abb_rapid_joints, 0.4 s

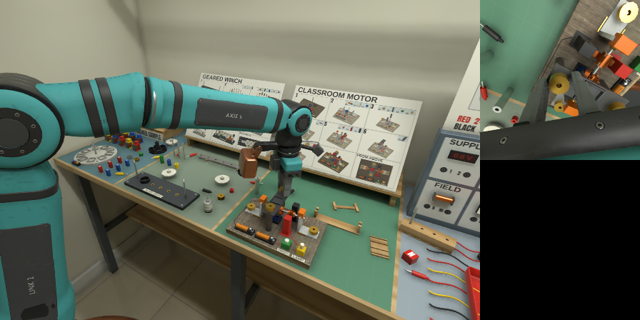R joints 45 7 98 0 75 -161, 528 -467 105, 0 0 -100, -90 -43 0, 32. Camera -124 -495 558, 85 21 -49, 25 -97 1
MoveAbsJ [45.1,6.8,97.7,0.1,75.4,-160.6], vmax, fine, tool0;
g_MoveTo 32.2;

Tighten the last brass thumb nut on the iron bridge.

MoveAbsJ [45.0,6.9,97.6,0.1,75.5,-160.6], vmax, fine, tool0;
g_MoveTo 0.2;
